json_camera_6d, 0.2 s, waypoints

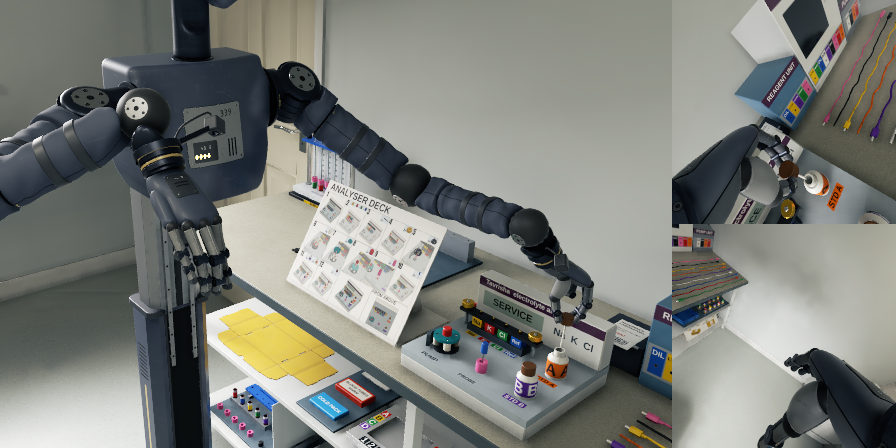R -188 59 971, -3 92 39, 66 31 -69, 96, tips 15 -12 123, 21 106 124, 4 106 125, -13 107 122, -28 104 102. L 466 185 1412, -2 92 40, -98 6 -19, 18, tips 16 -29 124, 24 -62 126, 6 -62 125, -10 -43 56, -22 -41 51. Base. Camera 894, 3 -92 -39
{"right": {"position": [-0.188, 0.059, 0.971], "rotation": [0.754, -0.233, 0.615, 0.657, 0.311, -0.687], "gripper": 0.096, "thumb": [0.015, -0.012, 0.123], "index": [0.021, 0.106, 0.124], "middle": [0.004, 0.106, 0.125], "ring": [-0.013, 0.107, 0.122], "little": [-0.028, 0.104, 0.102]}, "left": {"position": [0.466, 0.185, 1.412], "rotation": [0.194, 0.397, -0.897, -0.981, 0.056, -0.187], "gripper": 0.018, "thumb": [0.016, -0.029, 0.124], "index": [0.024, -0.062, 0.126], "middle": [0.006, -0.062, 0.125], "ring": [-0.010, -0.043, 0.056], "little": [-0.022, -0.041, 0.051]}, "base": [0.000, 0.000, 0.000]}

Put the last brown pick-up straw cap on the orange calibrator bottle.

{"right": {"position": [-0.188, 0.059, 0.972], "rotation": [0.754, -0.233, 0.615, 0.657, 0.309, -0.688], "gripper": 0.096, "thumb": [0.015, -0.012, 0.123], "index": [0.021, 0.106, 0.124], "middle": [0.004, 0.106, 0.125], "ring": [-0.013, 0.107, 0.122], "little": [-0.028, 0.104, 0.102]}, "left": {"position": [0.464, 0.191, 1.415], "rotation": [0.194, 0.373, -0.907, -0.981, 0.078, -0.178], "gripper": 0.003, "thumb": [0.018, -0.051, 0.117], "index": [0.022, -0.050, 0.122], "middle": [0.006, -0.053, 0.121], "ring": [-0.010, -0.043, 0.056], "little": [-0.021, -0.041, 0.052]}, "base": [0.000, 0.000, 0.000]}
